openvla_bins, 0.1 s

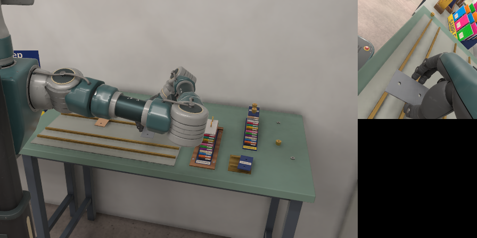R -106 33 1341, -7 87 49, -99 -13 9, 43, tips 15 17 125, 24 75 126, 6 75 125, -10 40 64, -22 39 58. Base. Camera 768, 4 -88 -48

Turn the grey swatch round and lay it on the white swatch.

134 125 130 129 106 117 108 128 128 128 128 128 128 128 128 128 128 128 128 128 128 128 128 128 128
